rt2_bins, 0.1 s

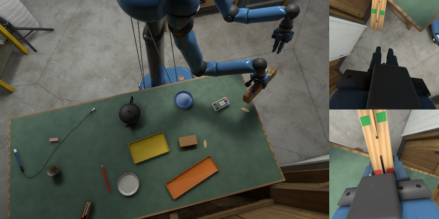R 601 -168 148, 41 6 -91, 81 -48 34, 44. L 637 28 240, 15 -39 -91, -81 48 -34, 18. Base. Camera 184 -861 1286, -9 32 -94, 97 26 0

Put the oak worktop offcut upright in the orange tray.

0 125 122 128 130 129 120 179 128 128 128 128 128 128 206 128 128 128
